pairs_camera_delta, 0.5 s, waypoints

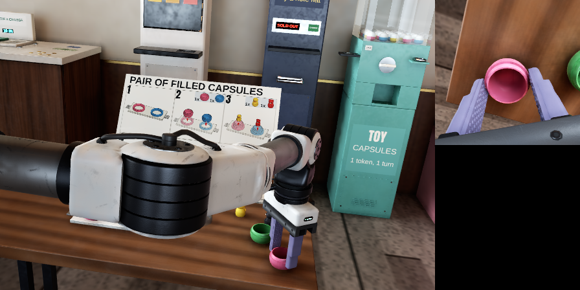R 127 209 816, -7 94 35, -42 -34 84, 47. Base. Camera 497, 6 -94 -35

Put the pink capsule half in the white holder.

position x=-42 y=-48 z=-1 rotation rx=+0.1 ry=+0.0 rz=+0.0 grip=-4 | base forward=+0 left=+0 turn_left=+0.0
